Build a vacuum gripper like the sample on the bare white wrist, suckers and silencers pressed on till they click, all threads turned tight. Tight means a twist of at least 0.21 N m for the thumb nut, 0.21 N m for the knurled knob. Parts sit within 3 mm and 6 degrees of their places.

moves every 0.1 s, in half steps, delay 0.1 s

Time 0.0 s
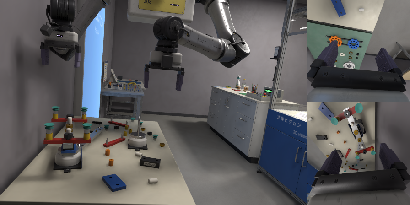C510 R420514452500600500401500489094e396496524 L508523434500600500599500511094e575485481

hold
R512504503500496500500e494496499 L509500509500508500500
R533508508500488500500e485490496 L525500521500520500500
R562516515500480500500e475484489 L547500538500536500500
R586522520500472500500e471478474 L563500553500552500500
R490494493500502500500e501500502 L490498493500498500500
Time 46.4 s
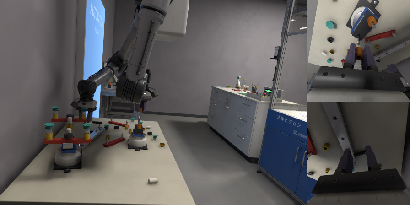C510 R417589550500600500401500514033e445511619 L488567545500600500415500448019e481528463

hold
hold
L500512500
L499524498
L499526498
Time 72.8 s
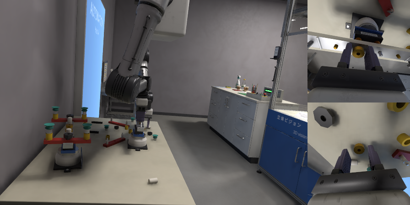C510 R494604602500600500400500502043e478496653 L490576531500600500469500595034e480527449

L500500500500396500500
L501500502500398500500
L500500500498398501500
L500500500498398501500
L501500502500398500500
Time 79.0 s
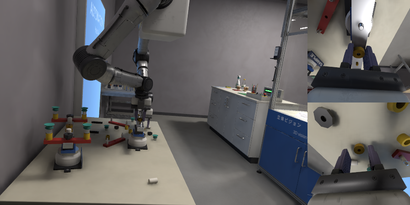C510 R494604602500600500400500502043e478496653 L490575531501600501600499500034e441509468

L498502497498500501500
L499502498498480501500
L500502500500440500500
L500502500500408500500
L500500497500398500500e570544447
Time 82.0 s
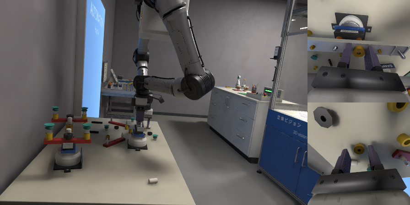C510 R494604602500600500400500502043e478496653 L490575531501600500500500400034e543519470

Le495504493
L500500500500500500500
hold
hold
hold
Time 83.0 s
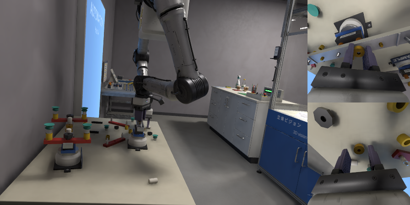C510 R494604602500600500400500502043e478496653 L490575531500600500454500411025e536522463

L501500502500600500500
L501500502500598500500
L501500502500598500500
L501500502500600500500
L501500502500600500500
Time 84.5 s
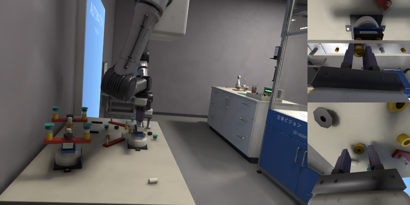C510 R494604602500600500400500502043e478496653 L490575531500600500516500599025e472525451

L501498502500580500500
L501498502500544500500
hold
hold
R500504500500512500500 L500498503500502500512
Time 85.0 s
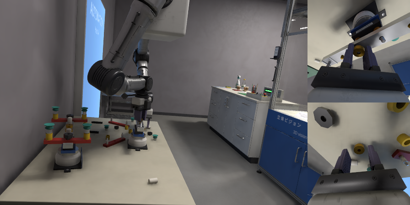C510 R494604602500600500400500502043e478496653 L490575530500600500558500582026e459520455

R498512501500522500500
R501520502500524500500
R501522502500520500500
R500518500 L500500500500502500500
R497512500500502500460
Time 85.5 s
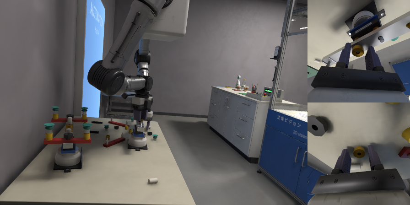C510 R494609602500600500402500519043e481498651 L490575531500600500558500581038e459520455

R498506501500500500460
R500502500500500500460
hold
R502500499500500500466
hold
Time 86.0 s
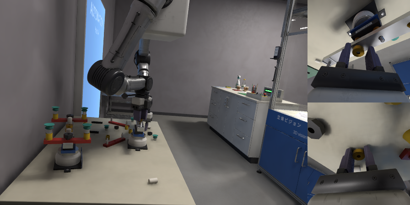C510 R494610602500600500402500519027e481499650 L490575531500600500559500581038e459520455

R500496500 L500496500500500500497
R500482500500498500500 L500476500500498500500
R500462500500494500500 L500452500500494500500
R500432503500480500500 L501432494500488500500
R498408501500466500500 L503426483500482500500
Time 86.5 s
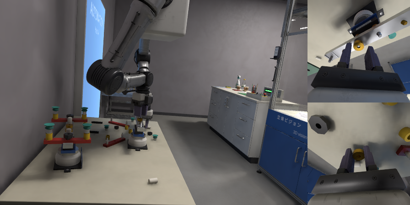C510 R494604602500600500401500515026e481497653 L490568530500600500556500583035e458520455

R499396498501458502500 L508450450500476500500
R501396494500454500500e477444534 L517484417499470498500
R499400478500448500500e476456525 L523514398499468498500
R496406464500442500500e479474512 L521530396500470500500
R494424440500438500500 L521536399498472501500
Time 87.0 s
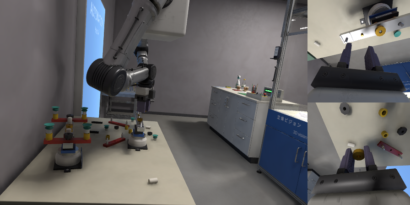C510 R493576599500600500404500472026e475482662 L493561512500600500533500594035e463518438

R492444420500438500500 L521536399498474501500
R490470404500440500500 L520536397500474500500
R491490395500442500500 L520538397500472500500
R489500392500444500500e457590413 L521538399500472500500
R489502392500446500500e452586402 L521536399500474500500
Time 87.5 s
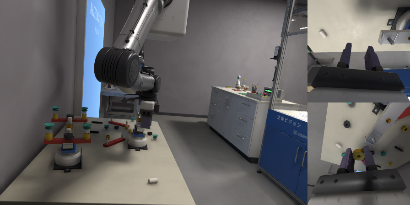C510 R491566575500600500434500425026e469494653 L499572484500600500507500600035e475508410

R488504393500448500500e453576396 L518538398500474500500
R491504398500452500500 L519540400500474500500
R491502415500460500500 L520544404500472500500
R493502436500468500500 L518552408500472500500
R496500461500480500500 L515566421500472500500
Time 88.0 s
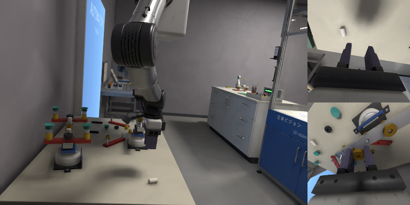C510 R488566549500600500472500404026e457513626 L504583457500600500482500598035e488493391

R498500480500490500500 L513578436500472500500
R499500491 L510576459500478500500
R499500496499498498500 L504566478500484500500
L501544492500490500500
R500500500 L500522500
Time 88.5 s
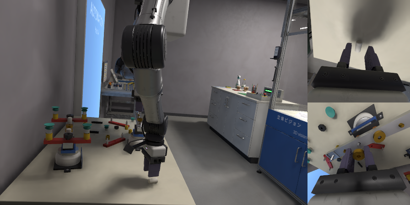C510 R488567545500600500480500402026e454516619 L507603444500600500461500592035e494495392

L500508500500498500500
hold
L500500500
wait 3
L500502500
L500504500
hold
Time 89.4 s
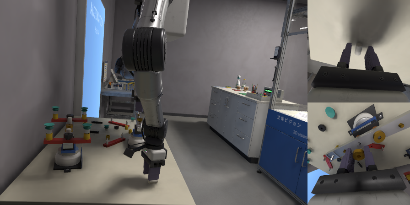C510 R488567544500600500480500402026e454516619 L507604444500600500460500592035e494496392

hold
hold
R497514500
R497526500
R500526500
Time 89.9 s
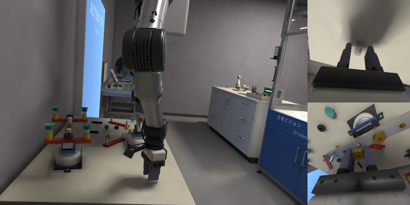C510 R488569544500600500480500402026e454516619 L507604444500600500460500592035e494496393

R500522500
R500518500
R500516500
hold
hold
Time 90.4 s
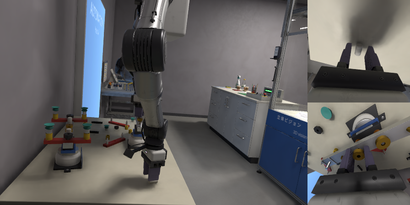C510 R488574544500600500480500402026e455516618 L507604444500600500460500592035e494496393

hold
R500506500
R500510500501506502500
R500506500501542502500
R500504500500582500500
R500504500500602500500
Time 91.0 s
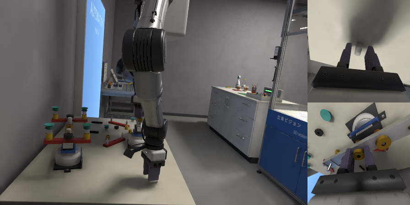C510 R488575544500600500468500405026e458517619 L507604444500600500460500592035e494496393

R500504500500606500500e571508520
R500504500500606500500
R500504500500606500500
R500504500500606500500
R499504498500604500500
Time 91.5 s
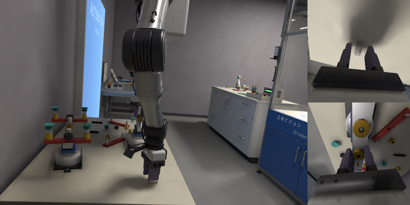C510 R488575544500600500404500473026e478519625 L507604444500600500460500592035e494496393

R499504498500604500500
R499504498500606500500e574498496
R499504498500606500500
R499504498500604500500
R499504498500606500500
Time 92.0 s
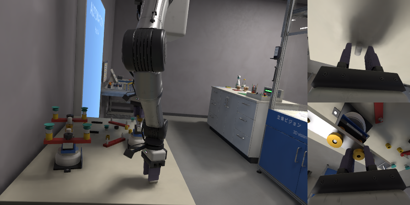C510 R488575544500600500424500565026e499518625 L507604444500600500460500592035e494496393

R499504498500606500500e580490477
R499504498500604500500
R499504498500606500500
R499504498500606500500e581484459
R499504498500606500500
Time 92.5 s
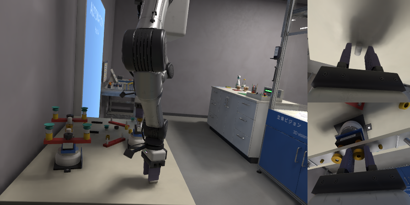C510 R488575544500600500512500599026e521515618 L507604444500600500460500592035e494496393

R497504500500606500500
R497504500500606500500e577474435
R498504501500604500500
R498504501501598502510e564472427
R498504501503562500507
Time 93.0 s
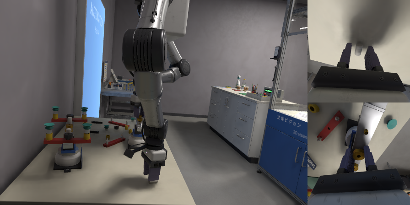C510 R488575544500600500589500545026e542508602 L507604444500600500460500592035e494496393

R498504501500522500500
hold
R500502500
hold
R500500500500494500500
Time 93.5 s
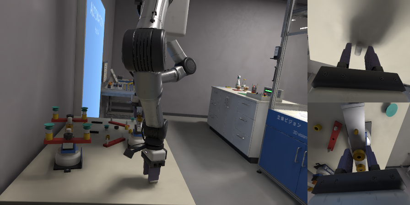C510 R488576544500600500598500519033e547506596 L507604444500600500460500592035e494496393

R500500500500458500500
R500500500500418500500e445526564
R498500501500400500500
R498500501502396499500e420528570
R500500500500396497500
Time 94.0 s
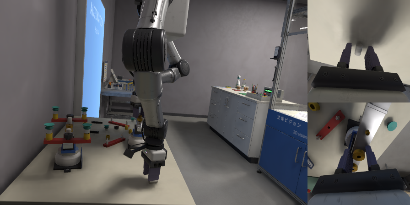C510 R488576544499600500576500565033e537511607 L507604444500600500460500592035e494496393

R500500500499396498500
R500500500500398500500
R500500500500398500500e415518539 L500500500
R500500500499396498500
R498500501499396498500
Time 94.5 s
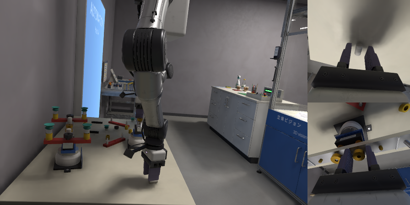C510 R488575544500600500488500599033e515516620 L507604444500600500460500592035e494496393

R500500500500398500500
R499502498500398500500e418508512
R500500500502398499500
R498500501502398499500
R502500499499398498500
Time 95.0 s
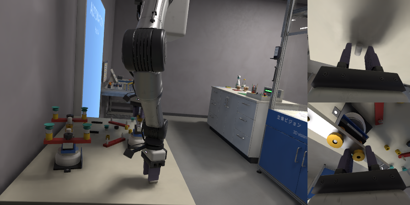C510 R488576544499600500411499545033e493519625 L507604444500600500460500592035e494496393

R499500498499396498500
R499500498500396500500e420498491
R500500500500398500500
R500500500502398499500
R500500500502398499500
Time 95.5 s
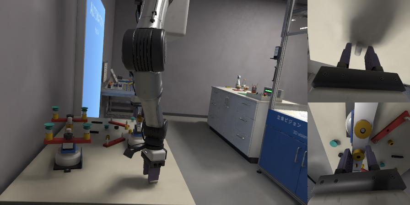C510 R488576544499600500413499451033e472518624 L507604444500600500460500592035e494496393

R499500498500396500500
R500500500499396498500
R500500500500398497500e421486465
R500500500500398500500
R499500498500398500500
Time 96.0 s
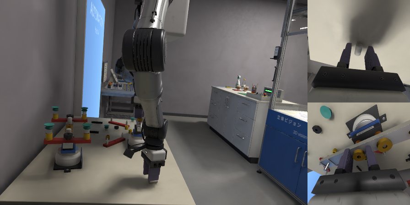C510 R488576544500600500492500400033e452516617 L507604444500600500460500592035e494496393

R500500500502404499500
R500500500500440500500
R500500500500480500500
hold
R500500500500502500466
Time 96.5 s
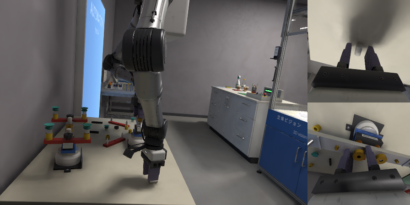C510 R488576545500600500555500417033e439513608 L507604444500600500460500592035e494496393

hold
hold
hold
hold
hold
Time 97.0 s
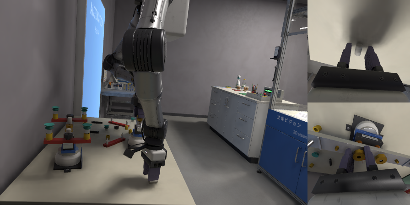C510 R488576544500600500555500416027e440513608 L507604444500600500460500592035e494496393

R500500500500506500500
R500500500500542500500
R500500500500582500500
R500500500500602500500
R500500500500604500500
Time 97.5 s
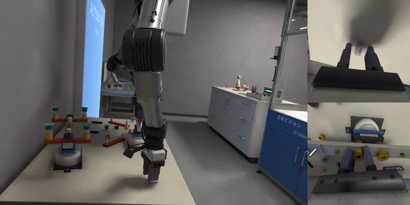C510 R488576544500600500526500403025e446514613 L507604444500600500460500592035e494496393

R500498500500604500500
R500498500500604500500
R500498500500602500500e568508523
R500498500500602500500
R500498500500604500500
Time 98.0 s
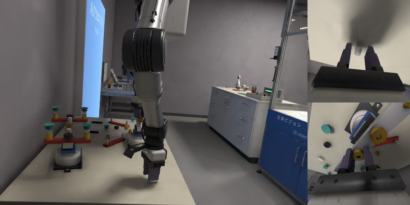C510 R488576545500600500434500425025e466518622 L507604444500600500460500592035e494496393

R499498498500604500500
R499498498500602500500
R499498498500602500500
R499498498500604500500e570500502
R499498498500604500500
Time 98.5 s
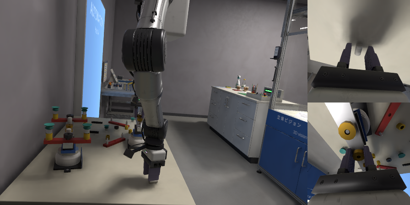C510 R488576545500600500401500513025e487519625 L507604444500600500460500592035e494496393

R499498498500602500500
R499498498500602500500
R499498498500604500500e577492484
R499498498501604502500
R497498500501602502500
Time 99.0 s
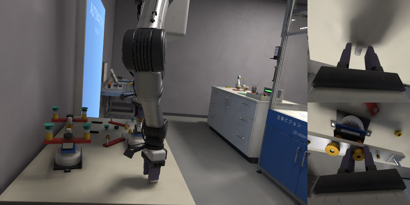C510 R488576544500600500466500594025e512517621 L507604444500600500460500592035e494496393

R497498500500602500500e580486467
R497498500501602502500
R497498500501604502500e579480453
R497498500501604502500
R497498500501602502500
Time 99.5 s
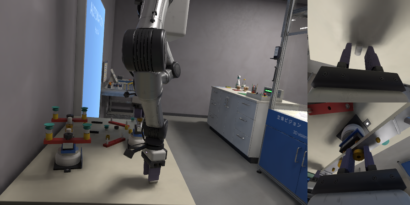C510 R488576544500600500551500586025e530513613 L507604444500600500460500592035e494496393

R498498501500602500500e573472430
R498498501500596500500
R498498501500560500500
hold
hold
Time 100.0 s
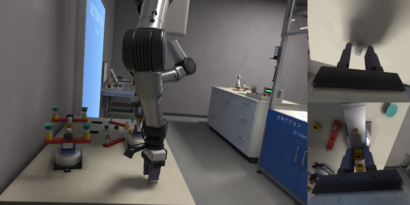C510 R488576544500600500598500519025e547506595 L507604444500600500460500592035e494496393

hold
R498498501500498500510
R498498501500498500509
hold
hold
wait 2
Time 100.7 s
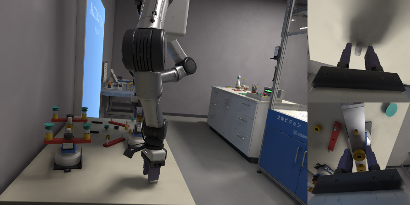C510 R488576545500600500598500518034e547506595 L507604444500600500460500592035e494496393

R502500499500476500500e482510523
R502500499500434500500
R498500501500406500500e434530572
R498500501500398500500
R500500500500396500500e419526565
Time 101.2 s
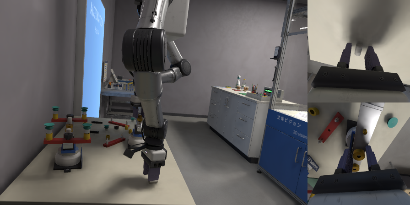C510 R488576544500600500576500565034e535512609 L507604444500600500460500592035e494496393

R502500499500396500500
R500500500500398500500
R500500500500398497500e414518542
R500500500500398497500
R498500501500398500500
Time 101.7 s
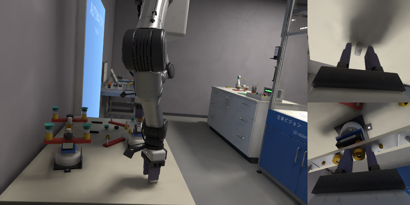C510 R488575544500600500488500599034e512517621 L507604444500600500460500592035e494496393

R500500500500396500500
R500500500499396498500
R500500500499398498500e416506513
R500500500500398500500
R498500501502398499500
